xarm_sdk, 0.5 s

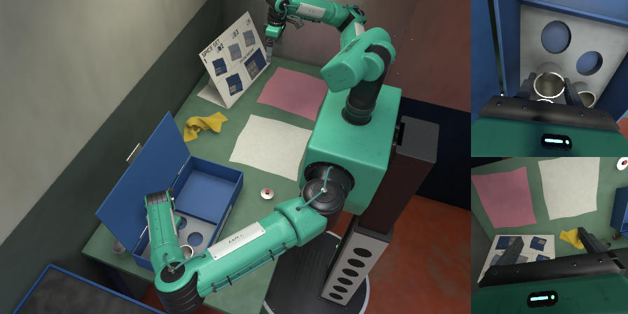R 413 -405 1248, 0 0 -100, 0 100 0, 110. L 543 318 922, -1 0 -100, -100 0 1, 55. Base. Camera 84 794 2135, 24 -57 -78, -93 -37 -1
right.set_servo_cartesian([412.6, -404.8, 1248.0, 179.9, -0.1, 180.0])
right.set_gripper_position(850)
left.set_servo_cartesian([542.8, 317.8, 922.1, 179.6, 0.3, -89.8])
left.set_gripper_position(422)
base.move(0.0, 0.0, 0.0)

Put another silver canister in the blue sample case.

right.set_servo_cartesian([412.4, -404.7, 1248.1, 179.9, -0.1, 180.0])
left.set_servo_cartesian([543.1, 318.1, 904.6, 179.7, 0.3, -89.8])
left.set_gripper_position(376)
base.move(-0.1, -0.1, 0.0)
